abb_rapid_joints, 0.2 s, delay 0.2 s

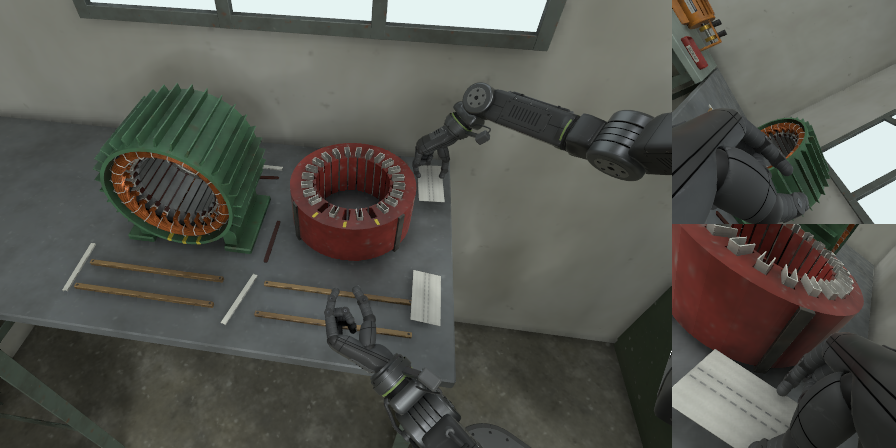R joints 34 34 -17 51 73 -66 -53, 570 -349 54, -10 14 -99, 80 60 0, 31, tips 13 4 104, 13 59 105, 5 37 58, -8 34 52, -18 33 47. L joints -17 6 -17 100 26 27 77, 460 103 188, 66 -66 36, -71 -71 0, 9, tips 12 -24 104, 13 -54 105, 5 -37 62, -8 -33 56, -18 -33 50. Torso joints 845. Base. Camera 248 386 742, 42 -52 -75, -78 -63 0
T_ROB_R: MoveAbsJ [33.7,34.1,-16.8,51.2,73.1,-65.7,-52.9], vmax, fine, tool0;
T_ROB_R: g_MoveTo 30.7;
T_ROB_R: Set_thumb [12.8,4.3,104.4];
T_ROB_R: Set_index [12.6,58.6,105.0];
T_ROB_R: Set_middle [5.4,36.7,58.2];
T_ROB_R: Set_ring [-8.4,33.6,51.6];
T_ROB_R: Set_little [-18.0,33.2,46.8];
T_ROB_L: MoveAbsJ [-17.1,6.3,-17.0,100.1,26.1,27.5,76.9], vmax, fine, tool0;
T_ROB_L: g_MoveTo 9.4;
T_ROB_L: Set_thumb [12.4,-23.7,104.5];
T_ROB_L: Set_index [12.6,-54.5,105.1];
T_ROB_L: Set_middle [5.4,-37.0,62.4];
T_ROB_L: Set_ring [-8.3,-33.5,55.6];
T_ROB_L: Set_little [-18.2,-32.6,50.0];
Set_torso [844.7];
Set_base [0.0,0.0,0.0];

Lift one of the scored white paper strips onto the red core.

T_ROB_R: MoveAbsJ [33.1,35.3,-16.4,55.0,73.8,-68.4,-49.5], vmax, fine, tool0;
T_ROB_R: g_MoveTo 15.8;
T_ROB_R: Set_thumb [12.9,9.4,104.5];
T_ROB_R: Set_index [13.0,55.4,104.9];
T_ROB_R: Set_middle [5.3,36.7,58.1];
T_ROB_R: Set_ring [-8.4,33.7,51.6];
T_ROB_R: Set_little [-17.7,33.2,46.6];
T_ROB_L: MoveAbsJ [-15.7,4.5,-17.9,98.0,25.5,28.0,76.0], vmax, fine, tool0;
T_ROB_L: g_MoveTo 9.9;
T_ROB_L: Set_thumb [12.4,-23.9,104.6];
T_ROB_L: Set_index [12.4,-54.9,105.2];
T_ROB_L: Set_middle [5.4,-36.9,62.4];
T_ROB_L: Set_ring [-8.3,-33.5,55.7];
T_ROB_L: Set_little [-18.0,-32.6,50.1];
Set_base [-0.2,0.0,0.0];
